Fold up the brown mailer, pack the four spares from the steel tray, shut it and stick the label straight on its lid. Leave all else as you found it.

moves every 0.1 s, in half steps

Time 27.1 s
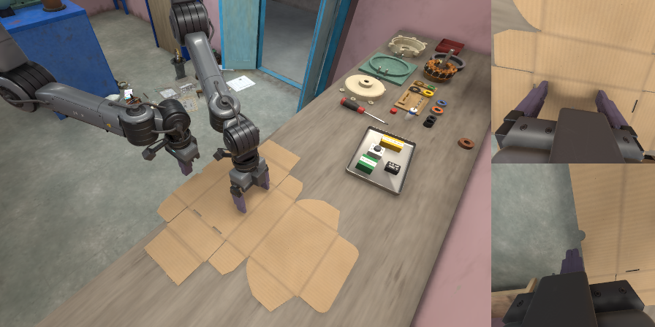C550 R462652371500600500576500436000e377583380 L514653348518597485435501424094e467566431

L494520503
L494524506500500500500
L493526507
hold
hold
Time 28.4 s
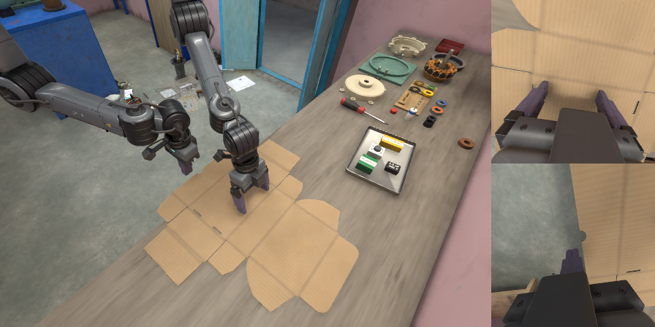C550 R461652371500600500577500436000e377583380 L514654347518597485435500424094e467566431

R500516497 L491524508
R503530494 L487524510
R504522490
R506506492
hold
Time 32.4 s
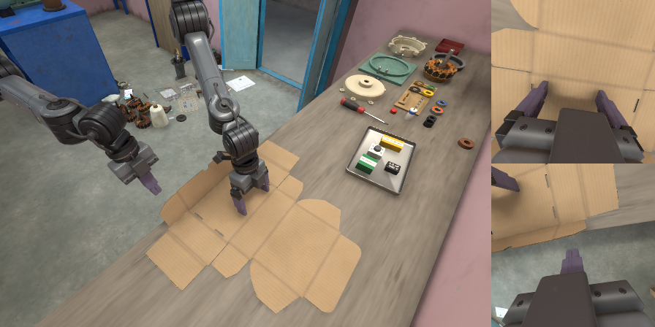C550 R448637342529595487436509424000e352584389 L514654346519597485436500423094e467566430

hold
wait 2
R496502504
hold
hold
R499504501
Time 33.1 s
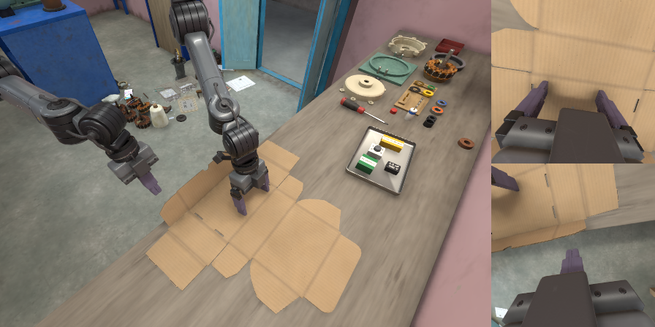C550 R448637342529595487436509424000e351584389 L514654346519597485436500423094e467566430

R502526493500498500500 L490526512
R507550485500496500500 L487526510
R509560480500496500500
R512554478500496500500
R518522464
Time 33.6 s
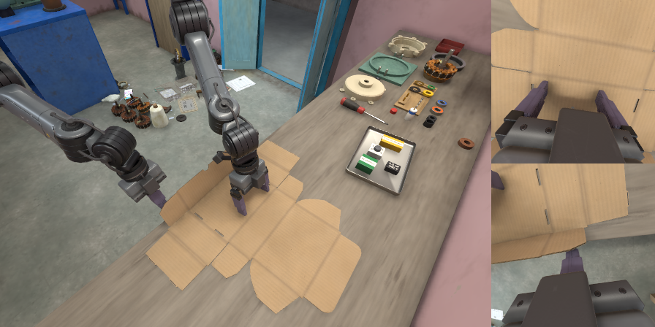C550 R452649337529595488438509422000e354584382 L514654346519597485436500423094e467566430

R528486451
R543470456
R556470472500498500500
R564474497499494496500
R565480521497490491500
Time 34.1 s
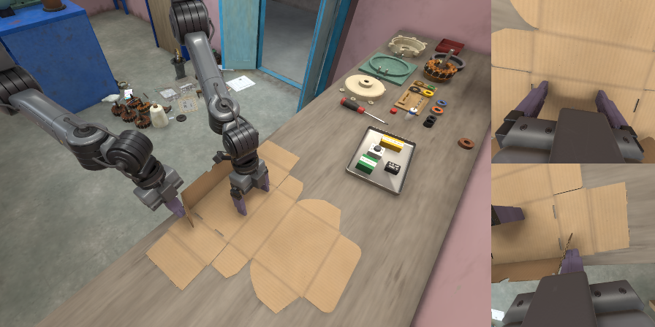C550 R467642330532594488441510420000e369584377 L514654346519597485436500423094e467566430

R556490544496484487500
R545498556497482486500
R524510568497482486500
R506510567497484489500
R488478528501494501500
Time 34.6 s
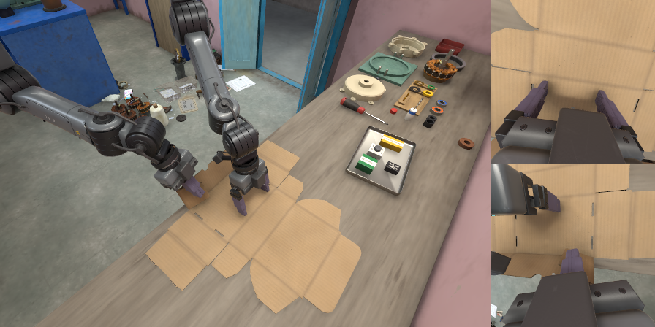C550 R475642345543590492455513412000e367584378 L514654346519597485436500423094e467566430

R482440478504508516500
R485446432504514518500
R485478403502516517500
R488504389501518516500
R498516385500516514500
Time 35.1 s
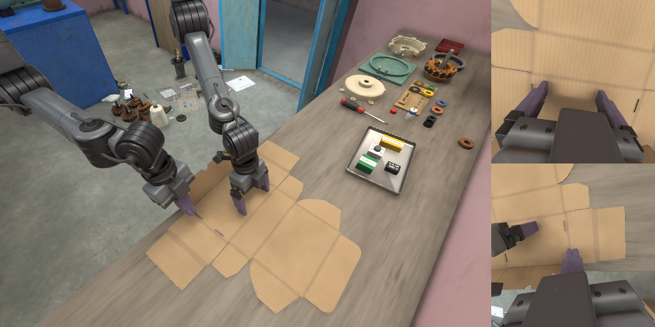C550 R474634323528595489442507419000e379582374 L514654346519597485436500423094e467566430

R518526391498510513500
R539530402498506510500
R550534416498504510500
R551534429500502508500e588434436
R538540444498500507500e583434457
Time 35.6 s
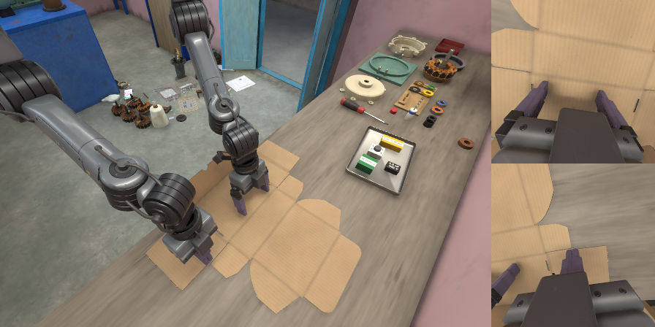C550 R486643299518598487438502422000e400568353 L514654346519597485436500423094e467566430

R519550465e563442468
R503556477e554442473
R495540489e539458485
R496516498e516484496
Re501500501
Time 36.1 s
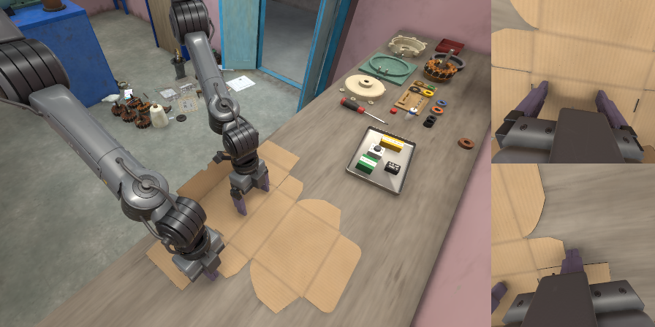C550 R488652294517598487438500422000e412556347 L514654346519597485436500423094e467566430

hold
hold
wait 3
R494502500
hold
R494502500
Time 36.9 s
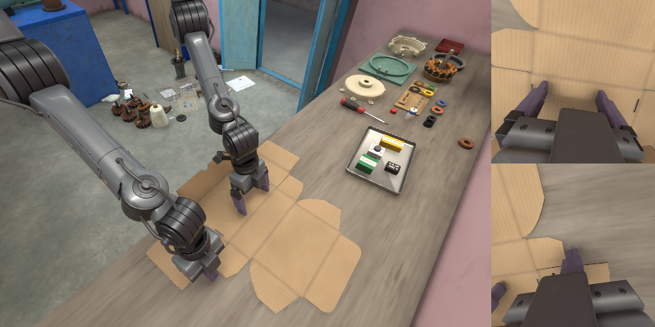C550 R488652294517598487438500422000e412556348 L514654346519597485436500423094e467566430

R493502501
hold
L491520508501502501500
L498510504501498501500
L504502502500496500500
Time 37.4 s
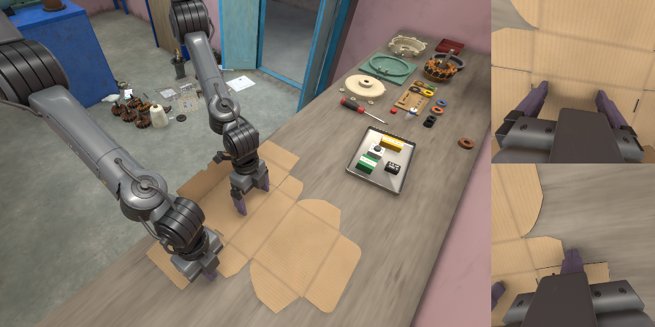C550 R487652294517598487438500422000e412556348 L514654346518597485437500422094e468565430

L506502500
hold
L504502502500500500500
L501502501
R500500500
